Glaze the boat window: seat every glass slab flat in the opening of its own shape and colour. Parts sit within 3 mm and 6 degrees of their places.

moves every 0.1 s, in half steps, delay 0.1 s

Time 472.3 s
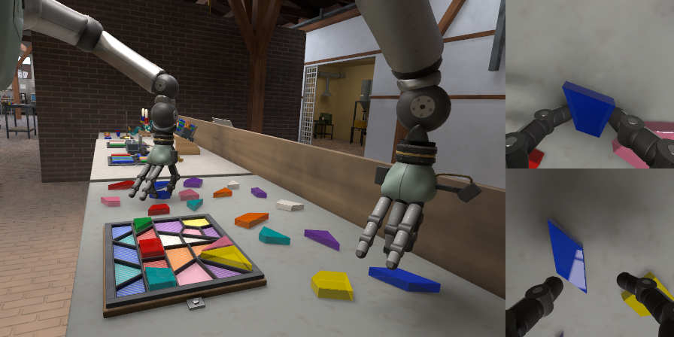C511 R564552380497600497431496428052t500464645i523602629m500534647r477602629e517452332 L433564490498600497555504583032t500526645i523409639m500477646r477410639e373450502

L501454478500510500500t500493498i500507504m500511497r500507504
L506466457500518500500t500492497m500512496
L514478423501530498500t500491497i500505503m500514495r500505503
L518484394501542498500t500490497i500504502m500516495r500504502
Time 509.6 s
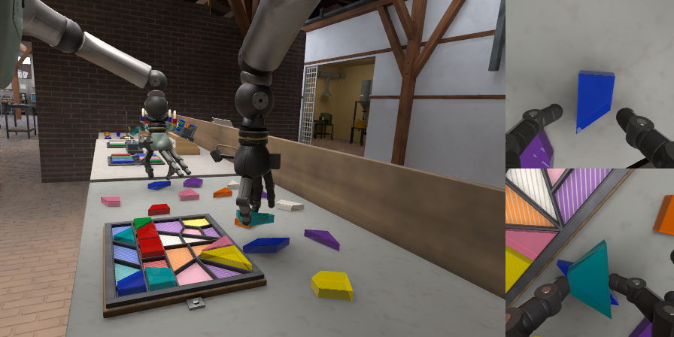C511 R498552414502600502522497597033t500473645i523581643m500524646r477581643e513452347 L421559525504600498407504537052t500535645i523397629m500466647r477398629e357452501

R419498432497396503500e508484482
R422500433497398503500e506484487
R420500432499394502500e501488492 L499498497
R420502432499394502500e502488496
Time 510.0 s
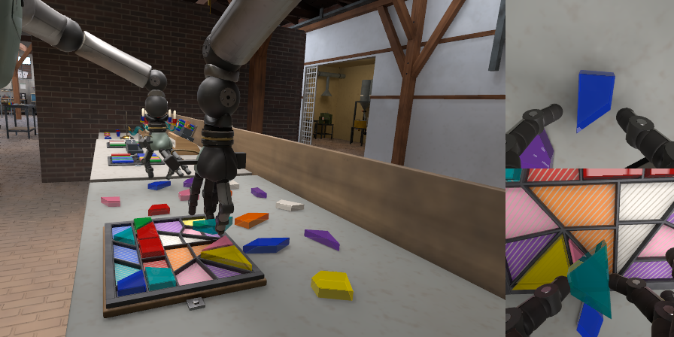C511 R480552399500600501445499584033t500473645i523578645m500524646r477578645e515448342 L421559525504600498407504537052t500535645i523397629m500466647r477398629e358452501

R420504432499396502500e498502505
R420508434499396502500e499514508
R421510435500398504500e497514512
R429510438500404504500
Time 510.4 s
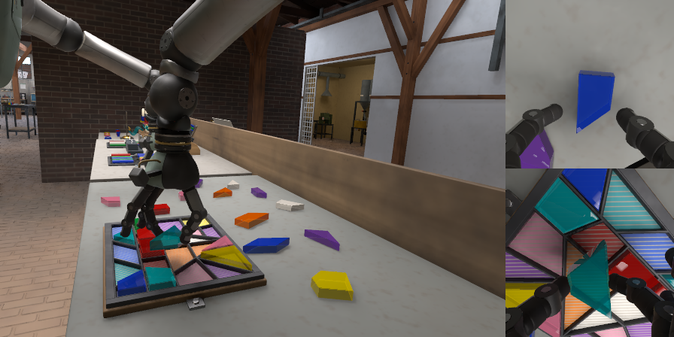C511 R463553385498600500402498519033t500473645i523578645m500524646r477578645e515448342 L421559525504600498407504537052t500535645i523397629m500466647r477398629e358452501

R438510447501418503500
R454506460502440501500
R474502475499466502500
R488500488499486502500
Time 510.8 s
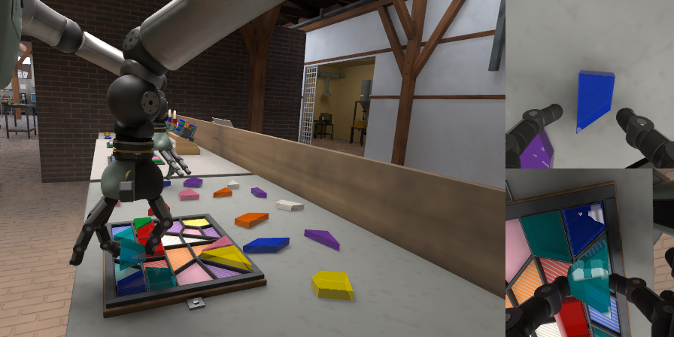C511 R451555375497600500406497465033t500473645i523578645m500524646r477578645e513451347 L421559525504600498407504537052t500535645i523397629m500466647r477398629e358452501

R495500496500496500500
hold
R501498498
hold
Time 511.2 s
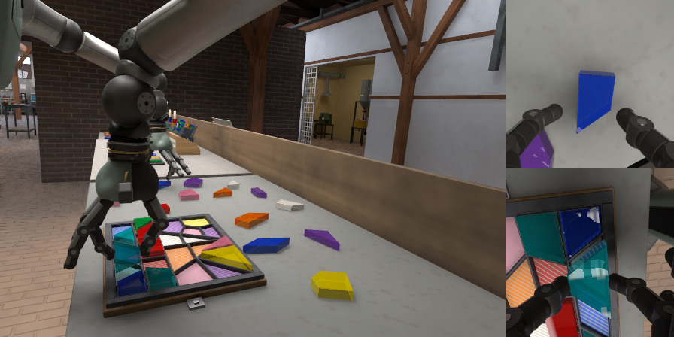C511 R450556374497600499408497461033t500473645i523578645m500524646r477578645e513451348 L421559525504600498407504537052t500535645i523397629m500466647r477398629e358452501

R500502500502500501500 L497502497
R499512502504500502500 L495510496503498499500
R499518502 L493520495
R498520499502500501500 L495524496500498500500
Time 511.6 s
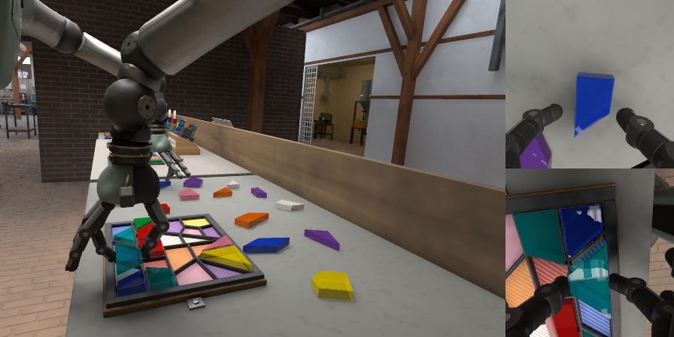C511 R450557375496600501408497462033t500473645i523578645m500524646r477578645e513453347 L421561525504600499407504536052t500535645i523397629m500466647r477398629e357452501

R498518499 L497522497t500497500m500503500
R498516499 L499516497t500493500m500507500
R499512497t500506499m500491498 L499508497t500490500m500510500
R499506497t500501500m500499500 Lt500495500m500504500
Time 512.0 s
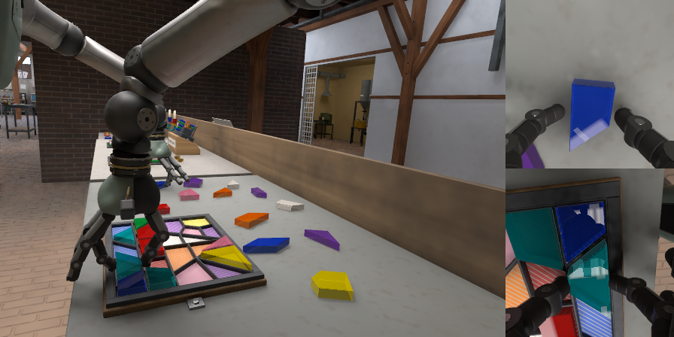C511 R450561376496600501408496461033t500473645i523578645m500524646r477578645e513456346 L420566525504600499406504535045t500532645i523397629m500469647r477398629e358454501

Rt500499500m500501500 Lt500495499i500501501m500507498r500501501
R499502497 Lt500492498i500504503m500512497r500504504
Rt500499499m500501500 Lt500488497i500507506m500518495r500506505
Rm500502501 Li500507505m500516496r500507506
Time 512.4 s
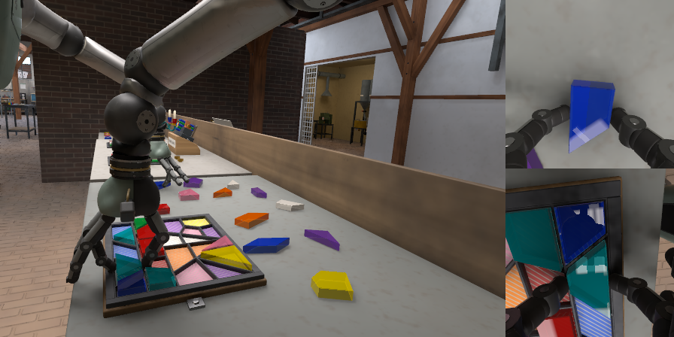C511 R450562376495600501408496461036t500471645i523578645m500525646r477578645e513457346 L420566525504600499407504535034t500527645i523400631m500475646r477399631e359455501

Rt500496500m500506501 Lt500488497i500506505r500508506
Rt500495500i500512494m500509501r500512494 Li500506505r500506504
Rt500495500i500516491m500510501r500516491 Lt500489497i500507504m500516495
Rt500498500i500516491m500510501r500516491 Li500506504r500505503
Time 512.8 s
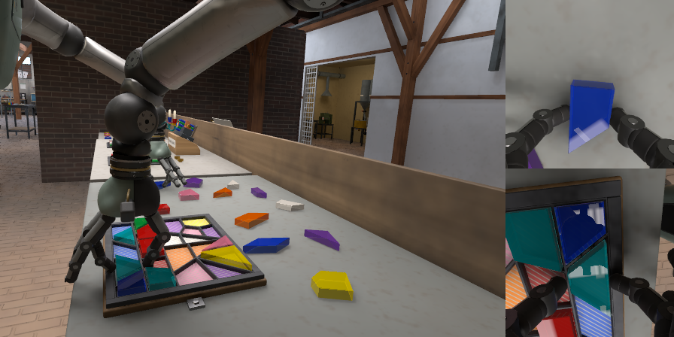C511 R450562376495600501408496461042t500468645i523583643m500527646r477583643e513457346 L420566525504600499407504535033t500526645i523407637m500476646r477409639e359455501

R499498497t500499500i500512492m500509501r500512492 L499494497i500505503r500506503
R500490496t500498500i500510492m500510501r500510492 L499482497i500507504r500506503
R500480496m500508501 L500466496i500506503r500505503
R499468497m500501500 L500448496r500506503
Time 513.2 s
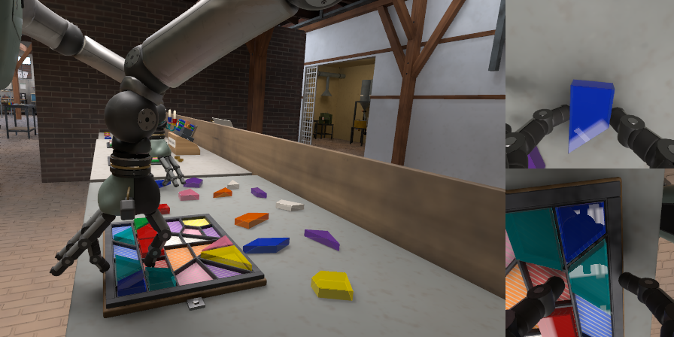C511 R450561376496600501408496461054t500466645i523599633m500537647r477599633e513456346 L420564525504600499407504535033t500526645i523415642m500476646r477416642e358454501

R502464501500498500500i500504496m500496500r500504496 L500440489500504500500i500504502e489476500
R513470506500490500500 L501450472503516499500i500504502r500503501
R527480514500482500500i500503498r500503498e507468490 L503466449503530499500r500503501
R545486526500472500500 L507476414503552497500
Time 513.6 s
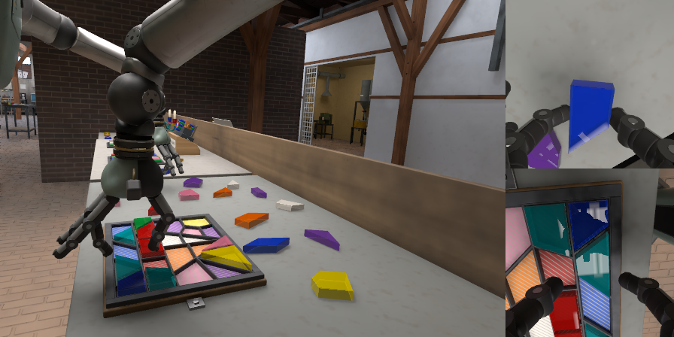C511 R452554377496600501410496457053t500465645i523599632m500536647r477599632e514451345 L420554521504600500410504543033t500526645i523420644m500476646r477421644e354450501

R561490535501462498500i500504496r500504496 L511482385506572496500
R569494541501456498500i500502498r500502498 L509490369508582497500
R575496544501452498500 L511494361508586497500
R577498544501450498500 L512498357510588498500e532500507
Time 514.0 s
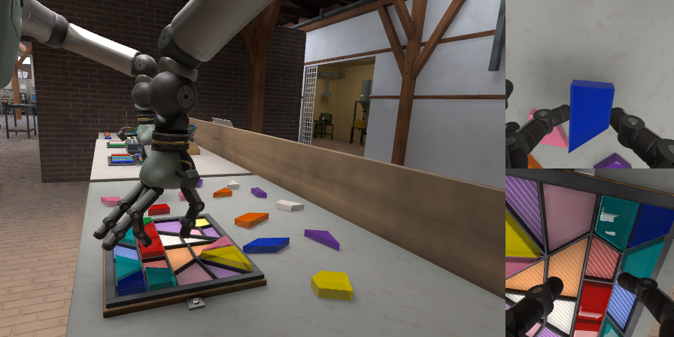C511 R466552386496600499426497432053t500465645i523602630m500535647r477602630e515445341 L423551496507600501446503584033t500526645i523421645m500476646r477422645e350449500

R577500544501450498500e494478508 L512500357510588498500e554496511
R576500546501450498500 L512500357510588498500e575498509
R576502546501450498500e498490510 L512500359510588498500e600504507
R575506544499452497500e491492525 L509504360512586499500e626506501
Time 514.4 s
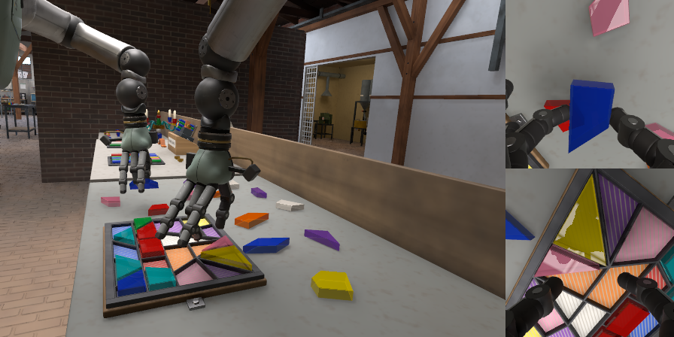C511 R483552396498600498457498410053t500465645i523602629m500535647r477602629e514440342 L426551465510599504511495599033t500526645i523421645m500476646r477422645e361449502

R575512544499452497500e487494536 L510506358512586499500
R571516542501454498500e487502534 L511508365511582500500
R567520540500456500500e487508534 L509512371513578501500
R562516534498460499500e485506539 L507510383511570500500e671514418
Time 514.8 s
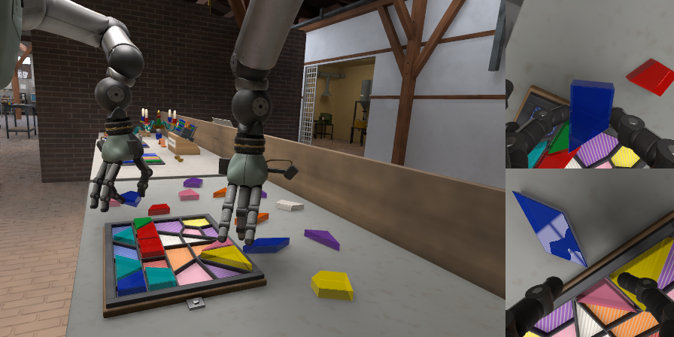C511 R499556406499600497491497400053t500465645i523602629m500535647r477602629e512439348 L428553436513599505568487572033t500526645i523421645m500476646r477422645e394452498

R551512529501466498500 L507508400508558501500e649500408
R531508518501478498500 L503502434506538501500e594496430
R512502507500488500500e498512510 L498500464504520500500
R502498505e500508504 L497498486500508500500
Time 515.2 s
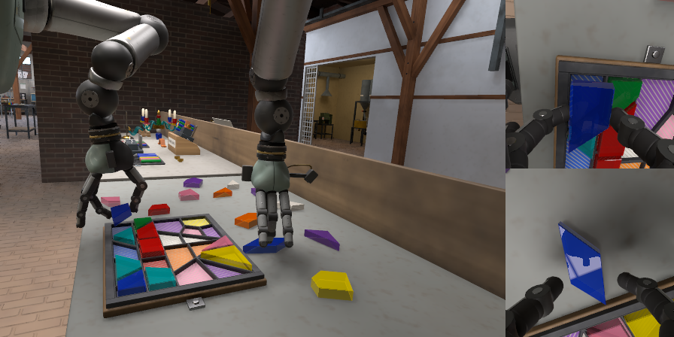C511 R509558412500600496512496401053t500465645i523602629m500535647r477602629e509441354 L430554418515599506590484541033t500526645i523421645m500476646r477422645e426453480

hold
L499498502500500500500
L500498500
hold
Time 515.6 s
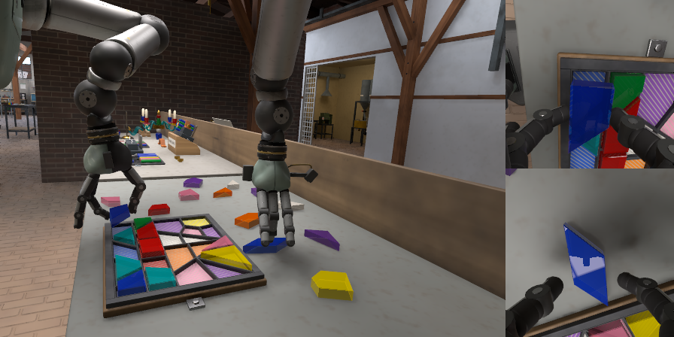C511 R509559413500600496514496401053t500465645i523602629m500535647r477602629e509442354 L430555418515599506591484539033t500526645i523421645m500476646r477422645e427454479

hold
R501506498501498498500 L499506497
R501518498501494498500 L501514498501498498500
R501526498 L500520500
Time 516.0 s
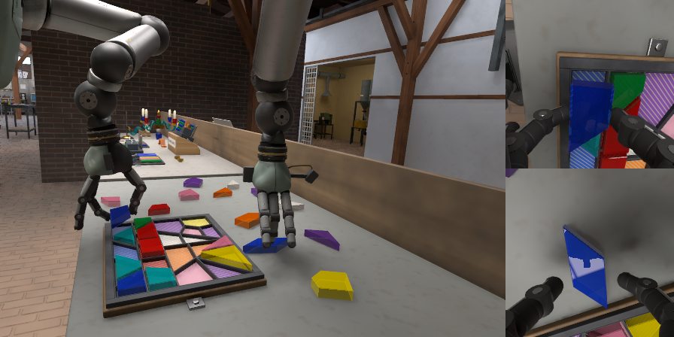C511 R509560412501600496515496401053t500465645i523602629m500535647r477602629e509442355 L430556418515599506591484539033t500526645i523421645m500476646r477422645e427454479

R501526498500498500500t500501501m500498500 L498520499
R498520499t500504501m500495500 L498516499
R498512499t500508500m500492500 L499514497t500491498i500501500m500513496
Rt500511500m500489500 L499508497t500497499m500505499
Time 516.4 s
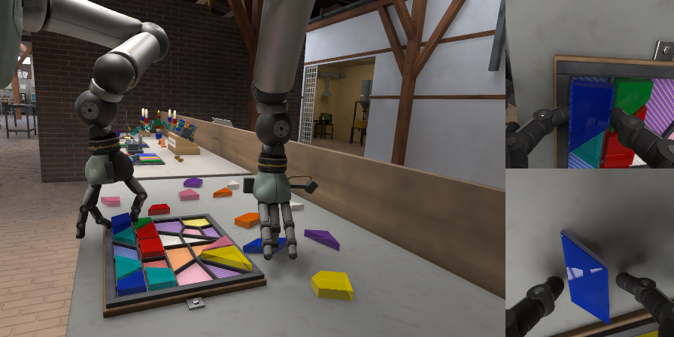C511 R510565413501600496517496401048t500466645i523602629m500532647r477602629e509446356 L430560418515599507590483540033t500526645i523421645m500476646r477422645e427458479

Rt500502499m500497499 L497504497t500501500i500499500m500500501
Rt500506499i500498502m500492498r500498502 Li500499500m500499500
Rt500508497i500494505m500487496r500494505 L499504497t500501500
Rt500511497m500484495 L501502498t500501500m500498500
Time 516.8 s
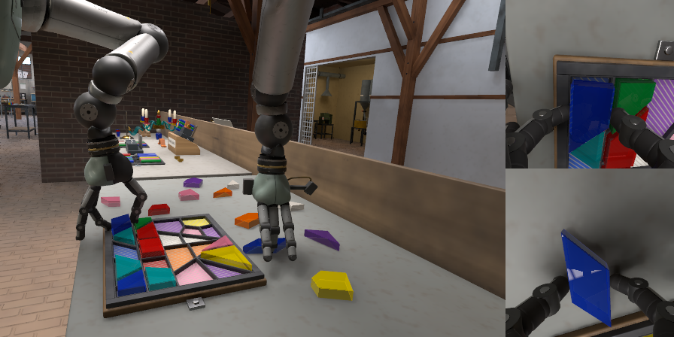C511 R510566412501600496517496401036t500472645i523602630m500525646r477602630e509446356 L430561418516598507590483540035t500528644i523421645m500475647r477422645e427459479

R498498499i500494505r500494505 L503502499t500503500m500497500
Rt500511497i500494505m500485495r500494505 Lt500508501i500494496m500492500r500493497
Ri500493505m500485496r500493505 Lt500510501i500487492m500491500r500486492
Ri500493505r500493505 Lt500511501i500486492m500490501r500486492
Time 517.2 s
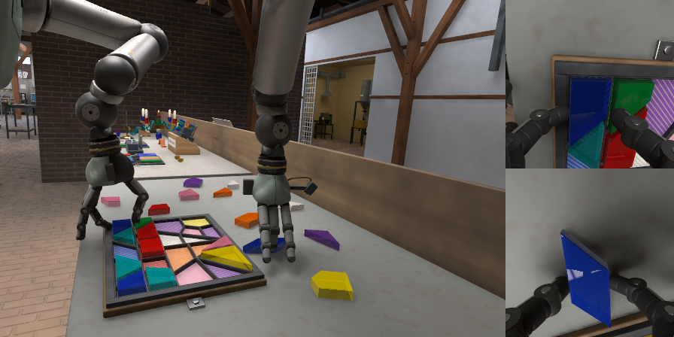C511 R510566413501600496517496401033t500473644i523595636m500524646r477595636e509446356 L431561418516599507590483540041t500531644i523419644m500472646r477419644e426459479

Lt500508500i500487491m500490501r500487491
Ri500494503r500495503 Lt500503500i500489492m500489501r500489492
Lt500498500i500491493m500489501r500491493
Lm500489502
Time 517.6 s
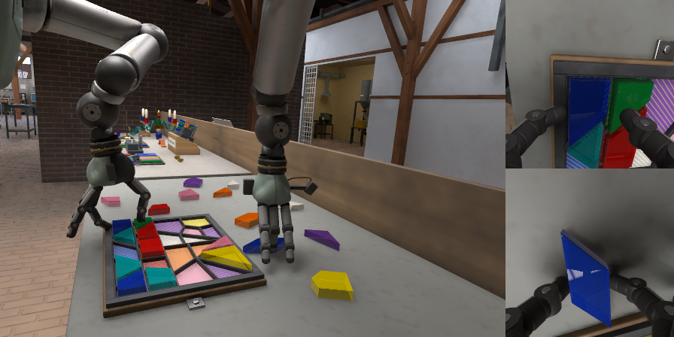C511 R510566413501600496517496401033t500473644i523587641m500524646r477588641e509446356 L431561418515599506590483540052t500539645i523403633m500469645r477404634e426459479

R496498498i500494503r500496502 Lt500497500i500496497m500489502r500496497
Lr500497498
Ri500494503r500496502 Lm500489502
R498498499
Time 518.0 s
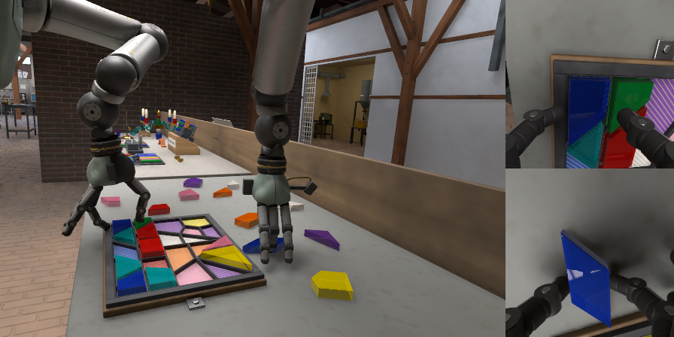C511 R509566413501600496516496401033t500473644i523581644m500524646r477584643e509446356 L431561418515599506590483540051t500536645i523397629m500468646r477398629e426459479

Rr500497502 Lm500489502
R498492499 L496498498m500488502
R498478499 L496492498
R498460499i500499500r500500499 L496486498
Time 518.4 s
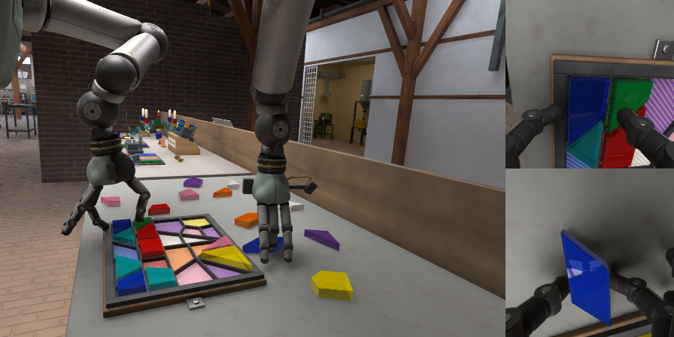C511 R509565413501600496517496401033t500473644i523578645m500524646r477581644e509446356 L431560418515599506590484540055t500536645i523397629m500463647r477398629e426459479

R497444497 L497476497m500501500
R491442490500506500500 L497474503502508501500m500507499
R481454474501516498500r500497501 L495478517503518503500m500508499
R459468454502528496500 L491484535504532506500m500506499
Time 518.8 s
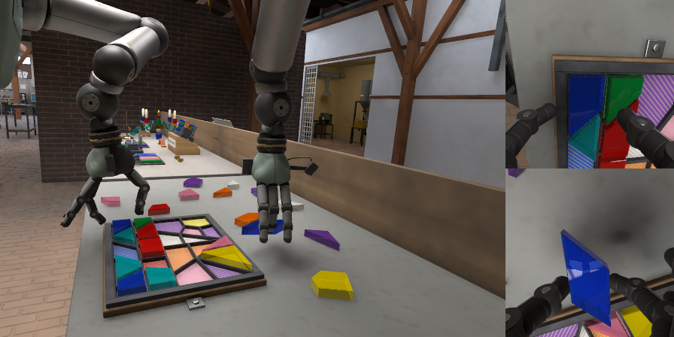C511 R508554411501600497513497401033t500473644i523577645m500524646r477581644e510439353 L431556419515599507592484536057t500536645i523397629m500461647r477398629e426455480

R434478432505544493500 L489490556506550507500
R409486423508556492500e518498449 L488494573507564510500e401474566
R390494428508564492500e509508474 L488496582506572511500e390470561
R380498441508566492500e503518503 L494500585505574513500
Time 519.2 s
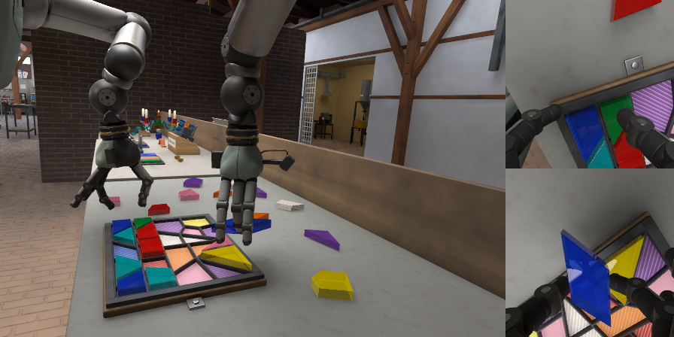C511 R493550397506600500478501402033t500473644i523577645m500524646r477578645e514436342 L428554433510599506599490497053t500536645i523397629m500465646r477398629e411450491

R372504457510566493500e488528543 L500506585504576511500
R369508475511566494500e475530577 L509510585504576511500e415512529
R371510490511564496500 L519514576501572512500
R377508501512562497500e436532621 L531514568500570511500
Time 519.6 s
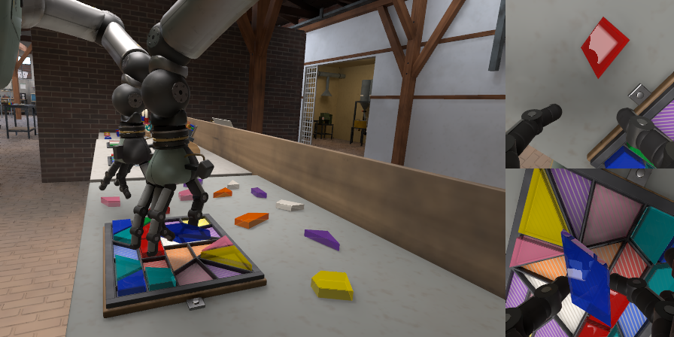C511 R465551389512599504435511425033t500473644i523577645m500524646r477578645e512442350 L429556451503600505583500444053t500536645i523397629m500465646r477398629e390448499

R393510506511554496500e422512619 L540514548500562509500
R411506509510546498500e414490607 L545510526501552507500
R440504507507530499500e434484571 L535504509501534503500
R471502501504516500500e466486533 L520500498500518500500
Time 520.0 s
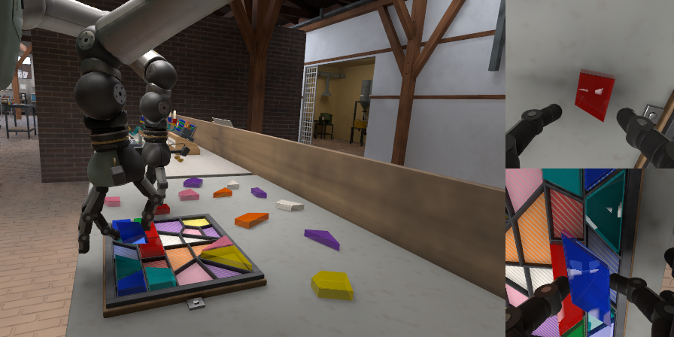C511 R443553391516598507413518455033t500474644i523577645m500524646r477578645e495444375 L438559461498600504552504415053t500536645i523397629m500465646r477398629e391448499

Re490492509
R499498497
hold
R498498499
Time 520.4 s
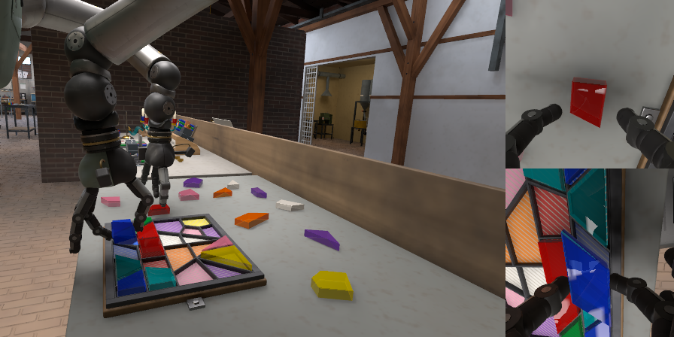C511 R441554391517598507411518459033t500474644i523577645m500524646r477578645e490442380 L439559461498600503548504412053t500536645i523397629m500465646r477398629e393447498

hold
hold
R500508496502502501500 L496510498502502501500
R502518495 L493520501502504501500
